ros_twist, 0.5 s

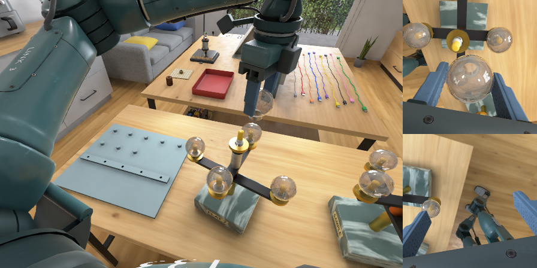R 330 -441 371, -1 -1 -100, -78 -62 1, 110. L 455 95 361, 0 0 -100, 97 -25 0, 56. Base. Head 28 42. Camera 103 39 578, 66 35 -67, 47 -88 0

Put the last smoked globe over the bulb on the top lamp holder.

right_twist: {linear: {x: 0.000, y: 0.000, z: 0.000}, angular: {x: 0.00, y: 0.00, z: 0.00}}
right_gripper: {position: 0.110}
left_twist: {linear: {x: -0.021, y: 0.014, z: -0.013}, angular: {x: 0.01, y: 0.00, z: 0.00}}
left_gripper: {position: 0.050}
cmd_vel: {linear: {x: 0.000, y: 0.000}, angular: {z: 0.000}}
head: {pan: 0.00, tilt: 0.00}
